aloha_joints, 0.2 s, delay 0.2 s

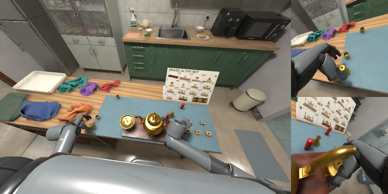R joints 2 42 -59 120 -15 -100 107, 384 -198 121, -1 -8 -100, 69 -72 5, 96, tips 16 -19 119, 28 98 124, 6 98 125, -17 92 121. L joints -37 20 12 118 28 -46 22, 347 443 100, 12 -23 -97, -88 -48 0, 64, tips 17 -9 124, 27 -90 125, 6 -89 125, -13 -40 67. Torso joints 805. Base. Camera 124 8 772, 60 7 -80, 11 -99 0
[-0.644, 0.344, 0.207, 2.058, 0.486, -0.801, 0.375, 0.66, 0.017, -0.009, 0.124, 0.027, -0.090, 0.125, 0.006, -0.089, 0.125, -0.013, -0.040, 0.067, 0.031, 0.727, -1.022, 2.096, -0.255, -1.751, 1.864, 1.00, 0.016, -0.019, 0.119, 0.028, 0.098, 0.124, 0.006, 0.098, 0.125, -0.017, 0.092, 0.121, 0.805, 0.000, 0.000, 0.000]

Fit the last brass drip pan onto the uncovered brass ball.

[-0.637, 0.343, 0.200, 2.027, 0.498, -0.778, 0.364, 0.54, 0.017, -0.015, 0.123, 0.027, -0.084, 0.125, 0.006, -0.082, 0.125, -0.013, -0.040, 0.067, 0.029, 0.728, -1.008, 2.152, -0.254, -1.800, 1.838, 1.00, 0.017, -0.021, 0.117, 0.030, 0.111, 0.121, 0.006, 0.111, 0.122, -0.018, 0.110, 0.119, 0.805, 0.000, 0.000, 0.000]
